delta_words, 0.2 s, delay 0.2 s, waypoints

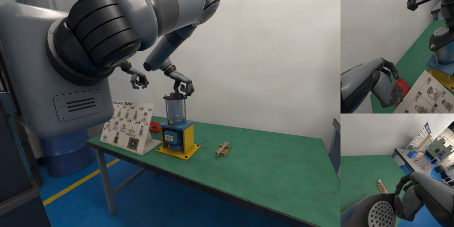R 62 145 803, 0 100 -1, 98 0 -22, 1, tips 16 33 107, 25 57 109, 6 45 63, -14 43 56. L -191 105 974, 0 100 1, -80 0 -60, 6, tips 18 -31 108, 25 -62 109, 6 -43 74, -13 -40 67. Base. Camera 456, -2 27 96, 100 8 0

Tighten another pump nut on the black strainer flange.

R right 4 down 1 away 3 ccw 43 open 3t500497500i500502500m500500500r500499501 L up 1 ccw 1 open 1t500501500i500500501m500500500r500500500 B500500500
